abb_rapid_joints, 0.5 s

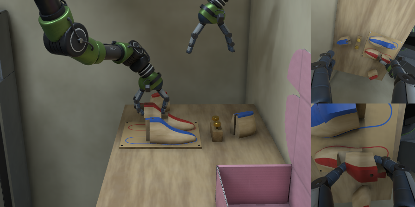R joints -48 20 58 -39 -61 -105, 480 132 82, 0 2 -100, -98 21 1, 66, tips 0 -45 145, 12 31 146, -12 46 146. L joints -18 73 3 12 -114 19, 671 8 339, -1 0 -100, -100 0 1, 126, tips 0 75 145, 12 -74 147, -12 -74 147. Torso joints 816. Base. Camera 230 -1403 669, 16 93 -34, 98 -18 -2
T_ROB_R: MoveAbsJ [-47.9,19.9,57.6,-38.8,-60.8,-104.9], vmax, fine, tool0;
T_ROB_R: g_MoveTo 66.0;
T_ROB_R: Set_thumb [0.0,-44.8,144.8];
T_ROB_R: Set_index [11.5,30.7,146.4];
T_ROB_R: Set_middle [-11.5,45.8,146.5];
T_ROB_L: MoveAbsJ [-18.0,72.9,2.9,12.5,-114.2,19.2], vmax, fine, tool0;
T_ROB_L: g_MoveTo 126.1;
T_ROB_L: Set_thumb [0.0,75.2,145.4];
T_ROB_L: Set_index [11.5,-74.1,146.5];
T_ROB_L: Set_middle [-11.5,-74.1,146.5];
Set_torso [815.9];
Set_base [0.0,0.0,0.0];

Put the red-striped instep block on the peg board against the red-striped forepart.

T_ROB_R: MoveAbsJ [-47.8,19.8,57.5,-38.7,-60.2,-105.4], vmax, fine, tool0;
T_ROB_R: g_MoveTo 51.3;
T_ROB_R: Set_thumb [0.0,-17.0,139.8];
T_ROB_R: Set_index [11.5,8.2,140.4];
T_ROB_R: Set_middle [-11.5,21.4,143.4];
T_ROB_L: MoveAbsJ [-18.0,73.0,2.9,12.5,-114.2,19.2], vmax, fine, tool0;
